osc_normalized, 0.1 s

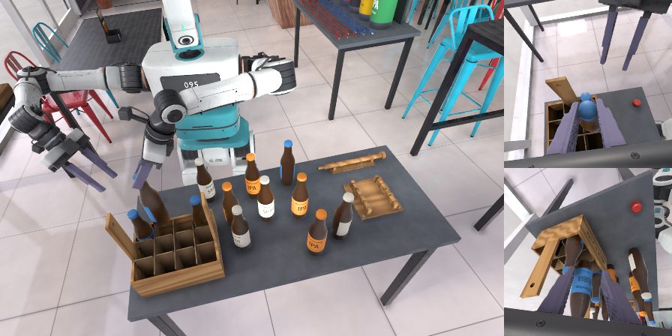R 453 -253 296, 18 55 -82, -94 33 1, 48. L 510 -114 359, 10 -56 -82, -98 -18 1, 29. Base. Camera 1031 239 936, -68 -5 -73, 1 100 -7

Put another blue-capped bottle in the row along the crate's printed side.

[0.000, 0.000, 0.000, 0.000, 0.000, 0.000, 0.25, 0.004, -0.004, -0.047, 0.000, 0.000, 0.000, 1.00, 0.000, 0.000, 0.000]
